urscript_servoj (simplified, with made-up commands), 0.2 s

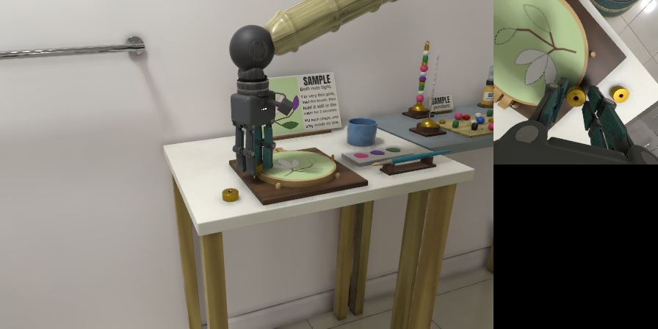R joints 107 34 60 100 101 68 -118, 761 -114 51, 1 0 -100, 2 100 0, 37. Torso joints 590. Base. Camera 234 450 351, 65 -66 -37, -72 -69 -3
servoj([1.8702, 0.5903, 1.0497, 1.7439, 1.7643, 1.1899, -2.0658])
rq_move(170)
set_torso([0.590])
set_base([0.000, 0.000, 0.0000])

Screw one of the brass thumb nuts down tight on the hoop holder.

servoj([1.8754, 0.5881, 1.0422, 1.7458, 1.7681, 1.1848, -1.9650])
rq_move(254)
set_base([0.000, 0.000, 0.0003])
